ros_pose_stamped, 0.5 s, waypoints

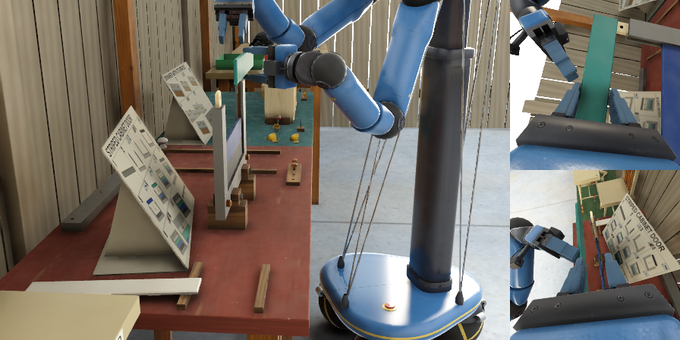R 599 289 438, 20 71 -67, 96 -26 0, 37. L 562 346 378, 63 -77 -1, 1 1 -100, 52. Base. Camera 789 1729 555, -16 -94 -30, -99 17 -1
right_pose: {position: {x: 0.5985, y: 0.2893, z: 0.4376}, orientation: {x: -0.727, y: -0.556, z: -0.322, w: 0.243}}
right_gripper: {position: 0.0369}
left_pose: {position: {x: 0.5623, y: 0.3463, z: 0.3785}, orientation: {x: -0.234, y: 0.669, z: -0.663, w: 0.240}}
left_gripper: {position: 0.0524}
base: {forward: 0.0000, left: 0.0000, turn_left: 0.000}

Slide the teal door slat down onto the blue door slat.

right_pose: {position: {x: 0.5987, y: 0.2907, z: 0.4243}, orientation: {x: -0.736, y: -0.561, z: -0.304, w: 0.228}}
left_pose: {position: {x: 0.5952, y: 0.3370, z: 0.3785}, orientation: {x: -0.238, y: 0.666, z: -0.665, w: 0.239}}
left_gripper: {position: 0.0426}
base: {forward: 0.0001, left: -0.0002, turn_left: 0.000}
